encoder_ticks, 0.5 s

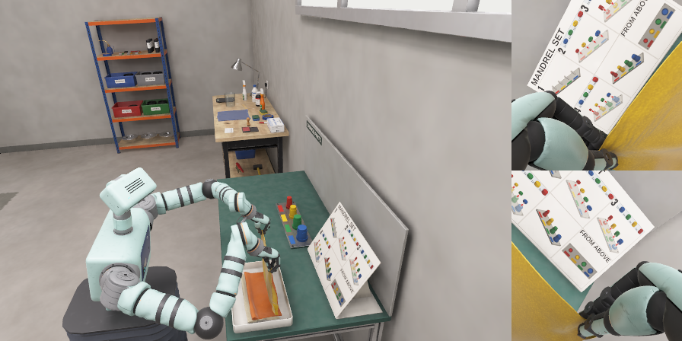R joints 73 39 -28 100 92 -133 98, 578 -141 250, 1 0 -100, 100 -1 1, 0, tips 12 35 106, 19 41 105, 3 42 106. L joints 94 40 -58 93 97 -123 103, 579 80 249, 0 19 -98, -100 0 0, 0, tips 13 -33 105, 18 -42 105, 3 -41 106. Torso joints 225. Base. Camera 447 -1076 1131, 9 89 -45, 99 -12 -4
2882,2496,1725,3189,3098,533,3159,0,12,35,106,19,41,105,3,42,106,3119,2506,1386,3106,3149,647,3224,0,13,-33,105,18,-42,105,3,-41,106,225,0,0,2048

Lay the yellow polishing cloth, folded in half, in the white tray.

2833,2522,1707,3274,3111,532,3215,0,14,51,101,17,32,102,4,37,103,3097,2529,1358,3193,3158,637,3298,0,13,-45,101,17,-34,102,4,-37,104,225,0,0,2048
